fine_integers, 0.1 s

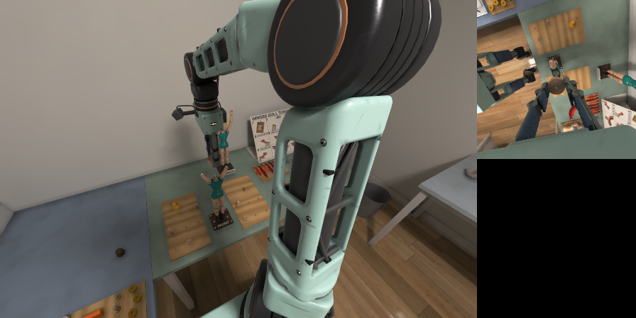R 457 -15 382, 1 -1 -100, 100 0 1, 37. Base. Camera -3 100 766, 70 -32 -64, -41 -91 0
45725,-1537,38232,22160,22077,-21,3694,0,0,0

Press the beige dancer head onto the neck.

45694,-1530,36342,22167,22083,-28,0,2,0,0
